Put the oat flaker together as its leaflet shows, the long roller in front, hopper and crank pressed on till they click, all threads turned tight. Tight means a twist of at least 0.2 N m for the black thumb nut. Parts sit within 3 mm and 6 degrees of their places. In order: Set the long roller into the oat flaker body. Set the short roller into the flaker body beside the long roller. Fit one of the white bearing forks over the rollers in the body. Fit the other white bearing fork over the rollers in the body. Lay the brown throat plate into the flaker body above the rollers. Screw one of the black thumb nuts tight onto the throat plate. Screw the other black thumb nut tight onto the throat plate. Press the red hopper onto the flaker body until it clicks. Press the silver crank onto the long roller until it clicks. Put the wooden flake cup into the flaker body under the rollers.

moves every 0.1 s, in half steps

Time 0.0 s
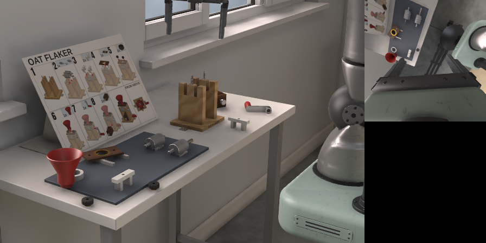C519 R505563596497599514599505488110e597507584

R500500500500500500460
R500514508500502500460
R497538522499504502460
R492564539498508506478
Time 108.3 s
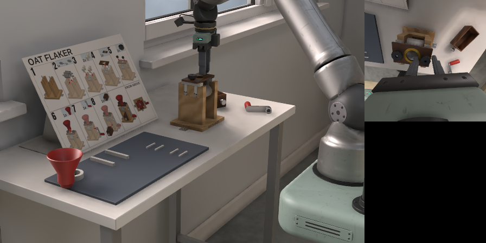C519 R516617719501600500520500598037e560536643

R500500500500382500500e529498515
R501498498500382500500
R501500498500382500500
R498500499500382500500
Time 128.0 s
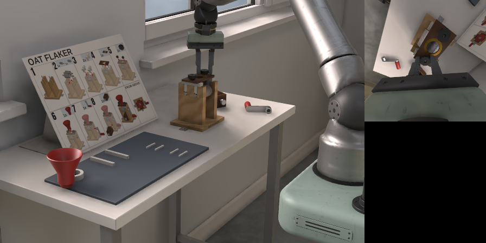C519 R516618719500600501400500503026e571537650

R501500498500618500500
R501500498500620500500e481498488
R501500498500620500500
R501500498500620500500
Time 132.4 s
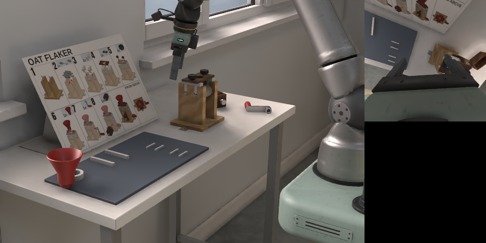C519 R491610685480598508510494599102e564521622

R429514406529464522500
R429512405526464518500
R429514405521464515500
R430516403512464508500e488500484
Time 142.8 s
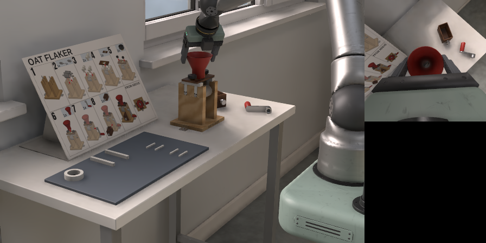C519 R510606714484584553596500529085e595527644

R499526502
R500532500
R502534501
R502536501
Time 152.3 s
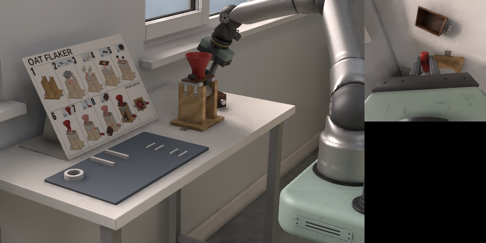C519 R516628740465591523576542450021e601552667

R494500492
R494500492
R496500492
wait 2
R499500497
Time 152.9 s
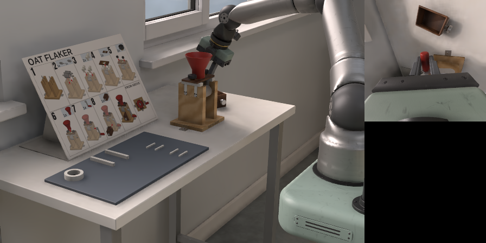C519 R515627740465591523576542450021e600552667

R503500503
R505500506
R506500508
hold
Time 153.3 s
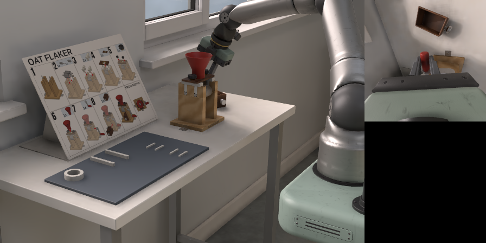C519 R516627740465591522576542450021e601553667

hold
hold
R497520501499500502508
R496540499
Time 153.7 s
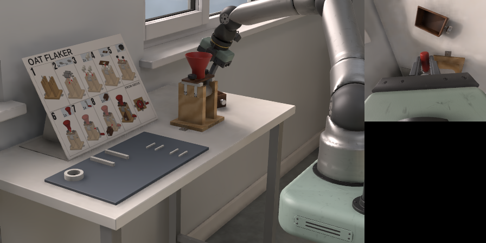C519 R515630741464591522575542449022e601553668

R501556496
R511554491
R524556484
R532550479
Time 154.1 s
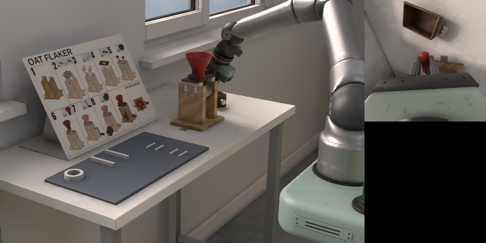C519 R517640739464591522575542450022e602556669

R540540473
R544530472
R542520473
R536510478
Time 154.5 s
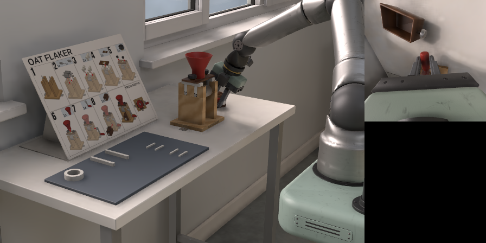C519 R527648733464591522575542449022e608554667

R523504486
R511502493
hold
hold
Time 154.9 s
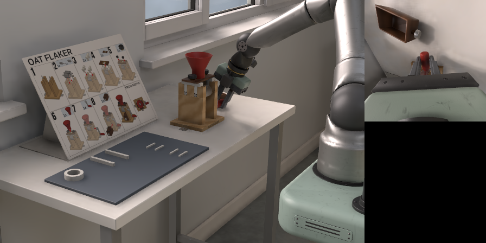C519 R529648731464591522575542450022e610552666

R500502500503500499510
R500502500503500499509
hold
hold
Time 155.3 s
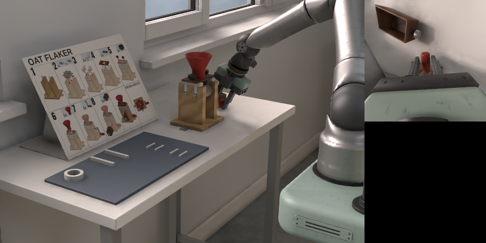C519 R529648731465591523576542450031e610552666

R500494500
R508476494
R518458491e524482482
R522460496503496499500
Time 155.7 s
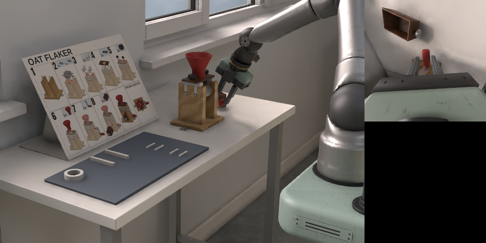C519 R531642730465591523576542450031e612549664

R520472508508488496495
R516484516518472491500
R513494519528454484500
R509500518536444480500
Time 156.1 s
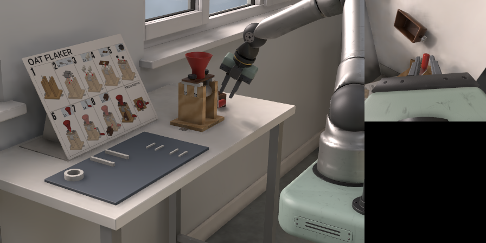C519 R535639734466590529589540479026e616549662

R509500518538442478500
R509500518539444476500
R509502519537446474500
R507502517536446471500
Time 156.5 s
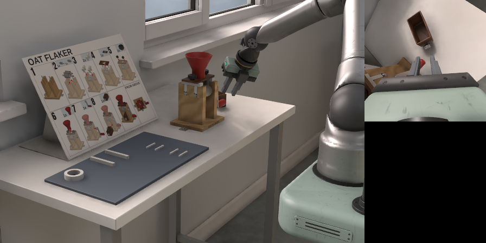C519 R537639738468586540593521529026e617548662

R507502517532452472500
R506502514526462479500
R505502510517474484500
R505500506509486492500
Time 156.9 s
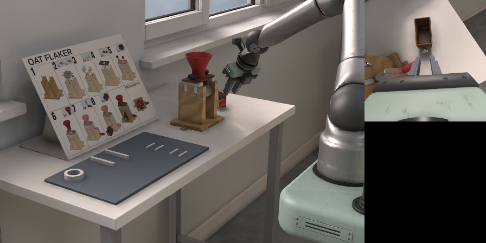C519 R538640740469583546585502553026e616547661

R501500503
R499500502500500500500
hold
R500500500
hold
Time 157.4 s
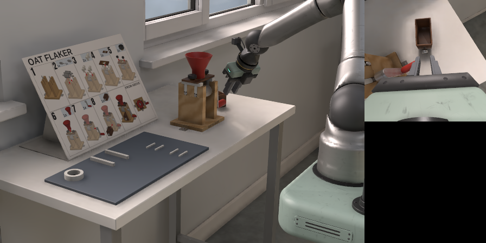C519 R538640741469583547584500555026e616547661

hold
hold
R493516508e494514513
R488532517500502500500e485526522
R484544524e479532527
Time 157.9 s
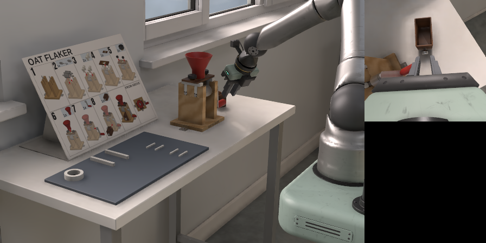C519 R537642742469583546584501555026e614550664

R484542524e479534527
R487538523e480532523
R488532517e484528518
R493518510e490516512
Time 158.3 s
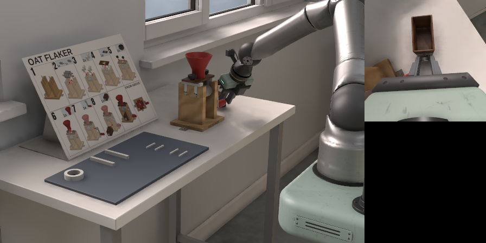C519 R534651747470583547584501554026e610557669

R498508506e496506505
Re497502501
hold
hold
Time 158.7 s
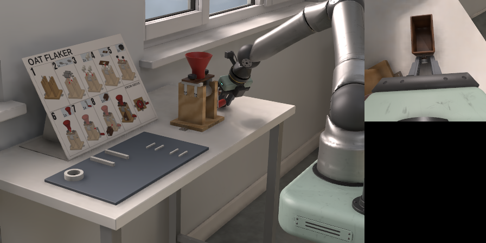C519 R533653748470583547584500554026e610558669

R500498500500502500481
R500500500
hold
hold
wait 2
